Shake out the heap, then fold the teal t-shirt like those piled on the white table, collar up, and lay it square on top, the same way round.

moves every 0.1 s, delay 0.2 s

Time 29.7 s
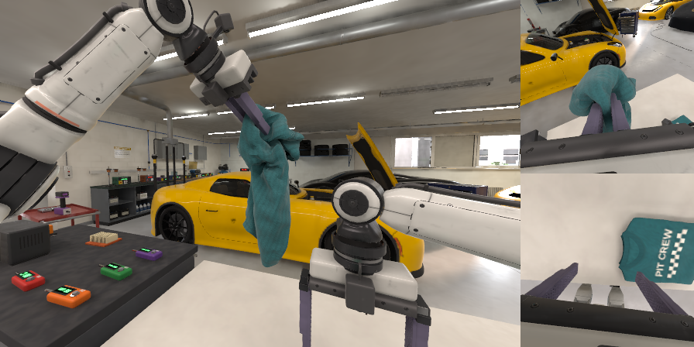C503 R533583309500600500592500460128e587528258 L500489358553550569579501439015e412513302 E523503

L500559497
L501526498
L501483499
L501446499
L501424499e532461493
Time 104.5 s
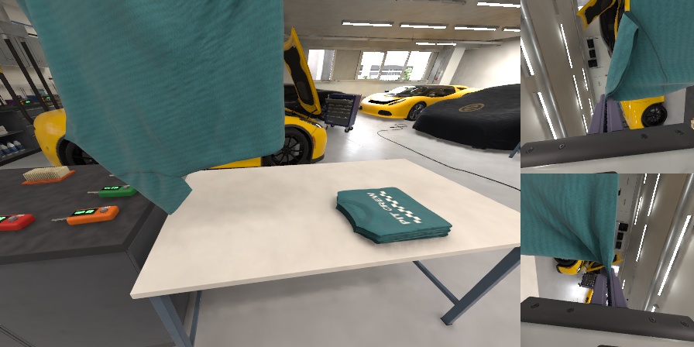C529 R510435346494508599499400508004e564475246 L379429362486509599501600491003e396492266 E507529

hold
hold
hold
hold
hold
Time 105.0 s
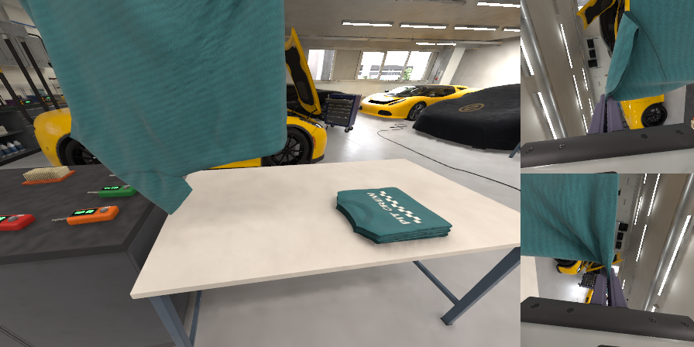C529 R510435346494508599499400508004e564475246 L379429362486509599501600491003e396492266 E507529

hold
hold
hold
hold
hold
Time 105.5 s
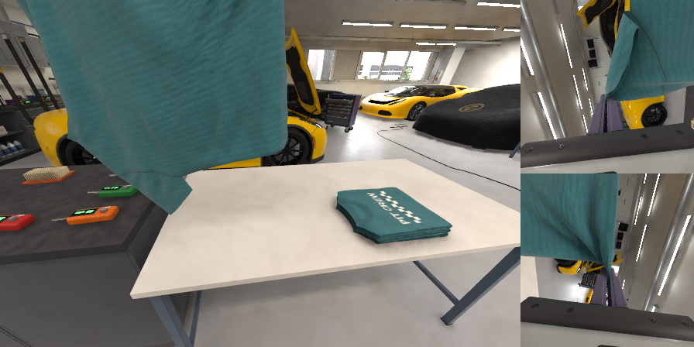C529 R510435346494508599499400508004e564475246 L379429362486509599501600491003e396492266 E507529

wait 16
R503500497499500500500 L503500496499500500500
R507501493 L507500492
R512503487498499500500 L512500487498500500500
R516505483496498500500 L516502483496500500500
R518506481495498500500 L519503480495500499500
